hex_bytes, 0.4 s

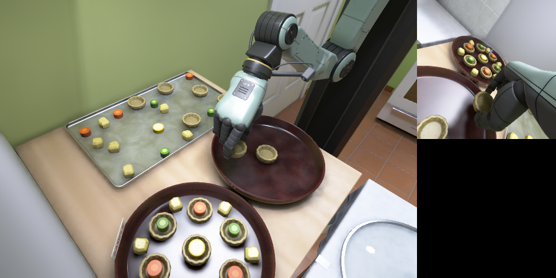R 94 430 405, -3 100 -3, -56 -4 -83, 30, tips 20 21 149, 20 89 150, 8 52 81, -13 50 71. Base. Camera 511, 5 71 70, 100 -7 0

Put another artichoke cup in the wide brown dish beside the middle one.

8E67B18C67F580D689DDD800800800800800800800800800800800800800800800
